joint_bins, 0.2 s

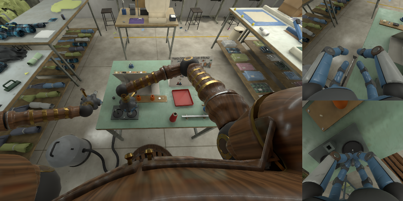R joints 15 75 -110 105 69 -75 -88, 508 87 84, 0 0 -100, -100 -6 0, 8, tips 0 -13 178, 13 0 178, 0 14 178, -14 0 178. L joints 65 86 -134 124 -1 -67 -111, 660 381 137, 76 19 -62, 60 -58 55, 44, tips 0 32 179, 32 0 179, 0 -32 179, -32 0 179. Torso joints 421. Base. Head -11 58. Camera 104 -11 870, 51 -11 -85, -20 -98 0

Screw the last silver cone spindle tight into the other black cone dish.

130 125 130 129 125 126 148 0 128 128 128 128 128 128 128 128 128 128 128 128 128 128 128 128 128 128 128 58 128 128 128 128 128 128 128 128 128 128 128 128 128 128 128 128 128 128
